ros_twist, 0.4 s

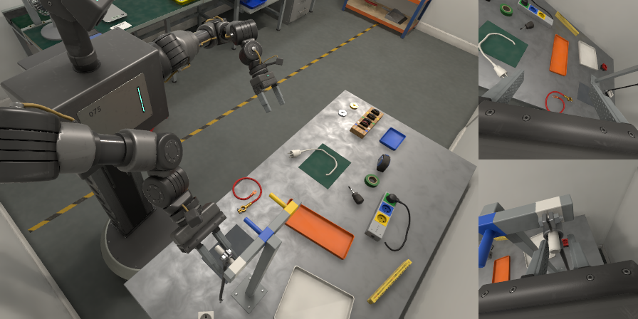R 621 -132 442, 86 -9 -51, -11 -99 0, 32. L 394 460 339, 78 -22 -59, 1 -93 36, 110. Base. Camera 724 -302 1087, -30 51 -80, 80 60 8

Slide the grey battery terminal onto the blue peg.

right_twist: {linear: {x: 0.000, y: 0.000, z: 0.000}, angular: {x: 0.00, y: 0.00, z: 0.00}}
right_gripper: {position: 0.000}
left_twist: {linear: {x: 0.000, y: 0.000, z: 0.000}, angular: {x: 0.00, y: 0.00, z: 0.00}}
left_gripper: {position: 0.110}
cmd_vel: {linear: {x: 0.000, y: 0.000}, angular: {z: 0.000}}
